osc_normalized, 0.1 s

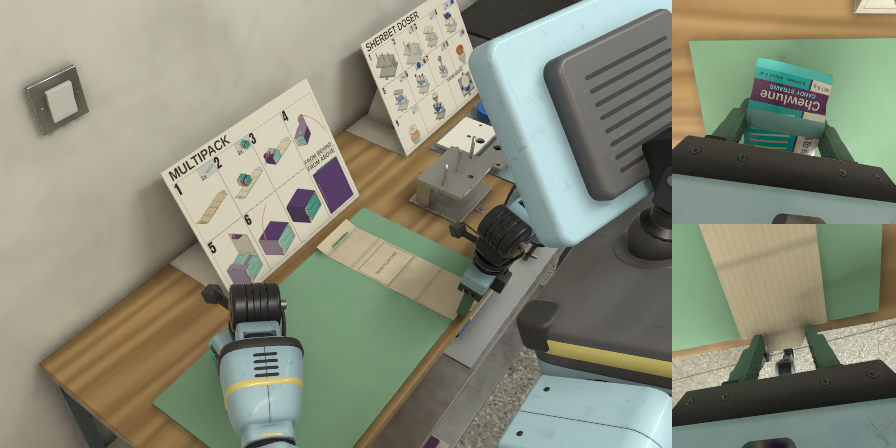R 382 -179 23, 16 0 -99, 2 -100 0, 53. L 611 215 73, 29 -7 -95, -24 -97 0, 75. Base. Camera 72 658 1017, 45 -58 -68, -80 -61 0

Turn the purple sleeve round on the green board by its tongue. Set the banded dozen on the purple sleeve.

[-0.011, -0.031, -0.005, -0.001, -0.001, 0.147, 0.09, -0.036, -0.047, 0.016, 0.003, 0.001, -0.173, -0.19, 0.000, 0.000, 0.000]
